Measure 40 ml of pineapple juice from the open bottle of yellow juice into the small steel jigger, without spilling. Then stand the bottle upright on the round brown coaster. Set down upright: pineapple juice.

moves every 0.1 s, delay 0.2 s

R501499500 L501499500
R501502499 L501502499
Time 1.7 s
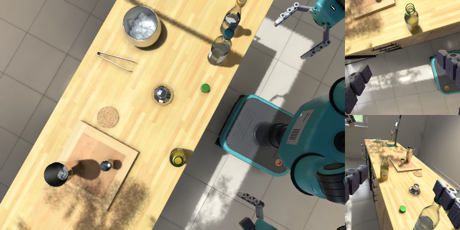C586 R591677316419515443443505582116e690618276 L542676190462592514553509584116e668622213

R501509499e499509501 L501509499e500509500
R501517499e500518501 L501517499e500518500
R501524500e500526500 L502524500e500526500
R501524500e501528499 L502524500e500528500
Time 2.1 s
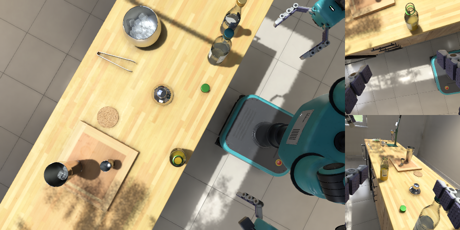C586 R591680316419515443443506582116e689620277 L542679190462592514553508584116e668623213

R502519500e501523499 L502519500e500523500
hold
hold
hold
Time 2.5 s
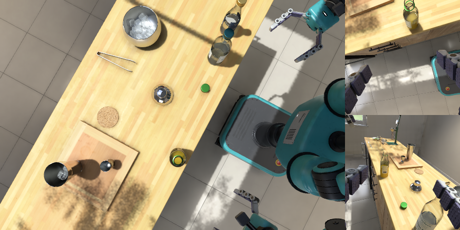C586 R591687316419515443443506582116e690627276 L542686190462592514553509584116e668631213

hold
L499504501501501501500
L496510504503502503500
L491520507506504506500
L486529511509506508500
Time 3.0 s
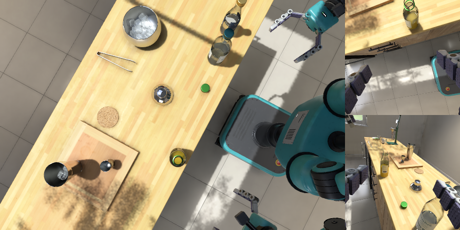C586 R591687316419515443443506582116e690628276 L542686190462591515553508584116e668631213

L481539515512508511500
L477547518514510513500
L474553519516511515500
L474555520517512516500
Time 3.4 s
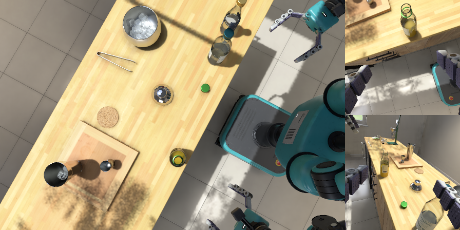C586 R591687317419515443443506582116e690628276 L537697194456586527558505581116e664630213

L474556520517512516500
L475554521517511515500
L478549519515510513500
L481542516513509511500
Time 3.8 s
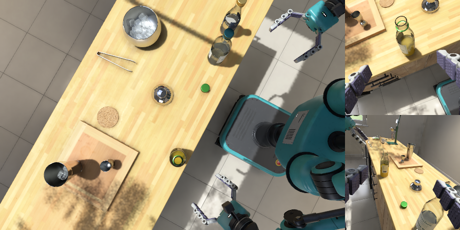C586 R591687316419515443443506582116e690628276 L528715201447570548568501573116e646627207

L486531512510507509500
L491522509507505506500
L496512505
hold
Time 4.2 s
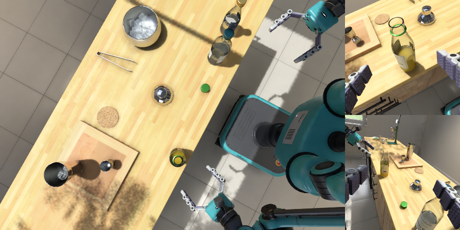C586 R590687316419515443443506582116e690628276 L521729206444554563575500567116e626629197

L501500501500501501500
hold
hold
hold
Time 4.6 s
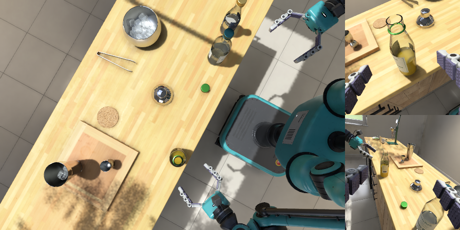C586 R591687316419515443443506582116e690628276 L521731207444553564576500565116e622630196

L497504503
L493510508
L487521515
L481529521500500500492
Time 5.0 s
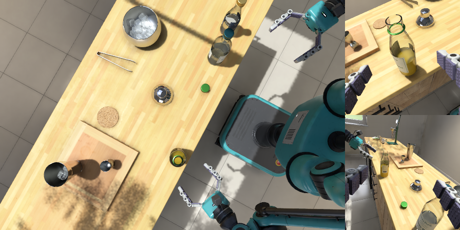C586 R591687316419515443443506582116e690628276 L520732208444553564576500565116e621631195

L476536526
L475539528500500499485
L477536526
L481531522500500500492
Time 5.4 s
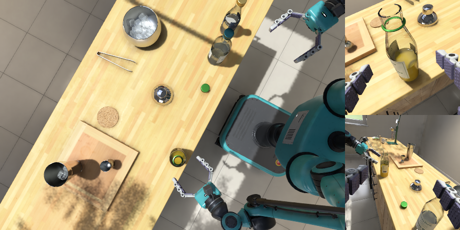C586 R591687316419515443443506582116e690628276 L513743216444552564576500565101e607636193

L487522516
L491515511
L496507507
hold
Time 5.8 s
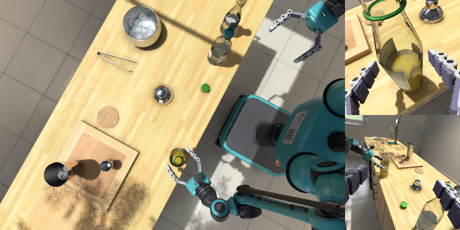C586 R591687316419515443443506582116e690628276 L507752222444552565576500565093e595642193

L500500501
L501499500499500500460
L501499500500500500460
L501498500500500500460
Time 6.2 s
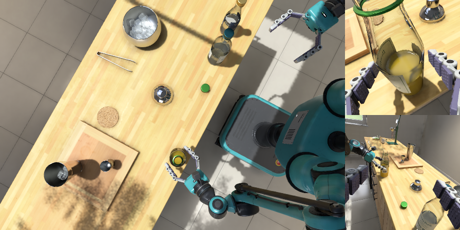C586 R591687316419515443443506582116e690628276 L507754223444552564576500565093e594643194

L501498500500500500460
L501498500500500500460
L501498500500500500490
L501498500500500500490
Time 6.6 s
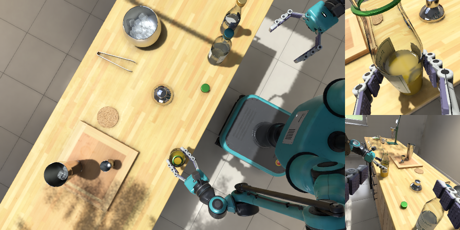C586 R591687316419515443443506582116e690628276 L507754223444553564576500565065e594643194

L501498500500500500490
hold
hold
hold
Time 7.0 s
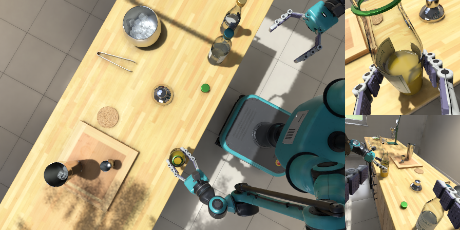C586 R591687316419515443443506582116e690628276 L507754223445553564576500565065e594643194

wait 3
L502497500
L502496500
hold
hold
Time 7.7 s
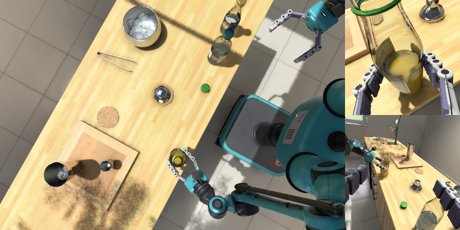C586 R591687316419515443443506582116e690628276 L507754223445553564576500565065e594643194

hold
hold
L502492500
L501486499
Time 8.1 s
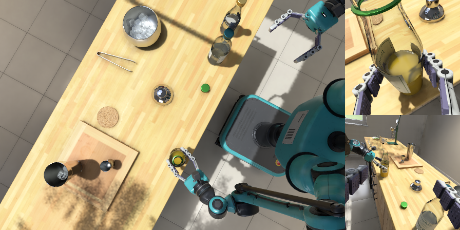C586 R591687316419515443443506582116e690628276 L507753223445553564576500565065e595642194

L500475498499500500500
L496467496497499500500
L488460491492498501500
L477459486487497501500
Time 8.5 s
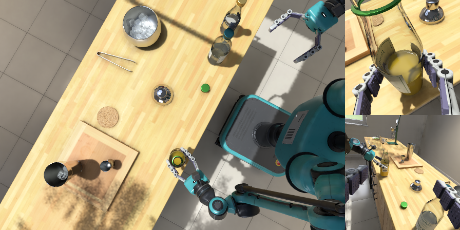C586 R590687316419515443443506582116e690628276 L506748222445554564576500565065e600639195

L466466479482496501500
L459476475479495501500
L455486472477495501500
L453491471476495501500
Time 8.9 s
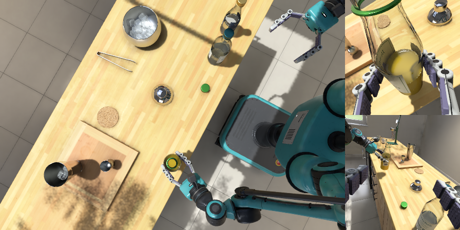C586 R591687316419515443443506582116e690628276 L498738218443563554574510566065e610634199

L453494471476495501500
L453496471476495502500
L453499471475495502500
L453502471475495502500
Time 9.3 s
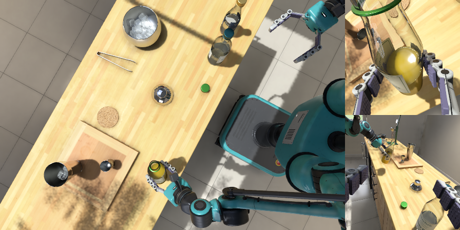C586 R591687316419515443443506582116e690628276 L481736208441575530570530565065e606635200

L453505471475495501500
L453508471475495501500
L453512471475495501500
L453515471475495501500
